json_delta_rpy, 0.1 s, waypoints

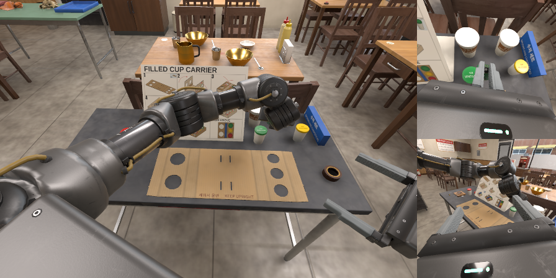R 415 -110 287, 35 93 -7, 91 -32 28, 110. L 737 75 137, 74 13 -66, 18 -98 0, 11. Base. Head 27 46. Camera 122 36 604, 62 32 -72, 45 -89 0

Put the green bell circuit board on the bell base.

{"right": {"position": {"x": -0.3, "y": 0.1, "z": 0.2}, "rotation": {"roll": -0.1, "pitch": 0.0, "yaw": 0.0}}, "left": {"position": {"x": -13.8, "y": 49.1, "z": 20.0}, "rotation": {"roll": 0.8, "pitch": -2.4, "yaw": -6.5}, "grip": 0.08}, "head": {"pan": 0.5, "tilt": 0.0}}
